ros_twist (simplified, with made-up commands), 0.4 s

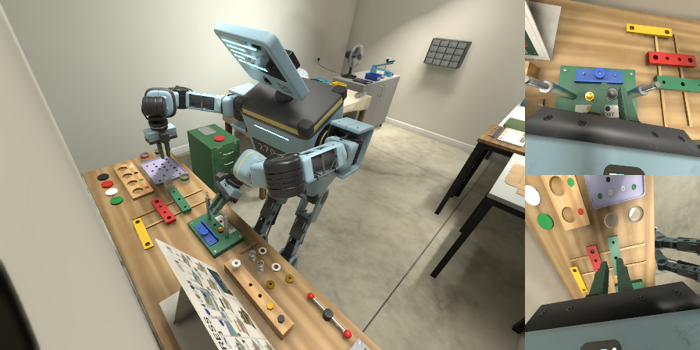R 416 -342 221, -1 -1 -100, -99 10 1, 15. L 403 -45 107, 63 -18 -76, -28 -96 0, 20. Base. Camera 804 539 761, -62 -54 -58, -68 73 5

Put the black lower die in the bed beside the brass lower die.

right_twist: {linear: {x: 0.000, y: 0.000, z: 0.000}, angular: {x: 0.00, y: 0.00, z: 0.00}}
right_gripper: {position: 0.015}
left_twist: {linear: {x: 0.000, y: 0.000, z: -0.109}, angular: {x: 0.00, y: 0.00, z: 0.00}}
left_gripper: {position: 0.011}
cmd_vel: {linear: {x: 0.000, y: 0.000}, angular: {z: 0.000}}
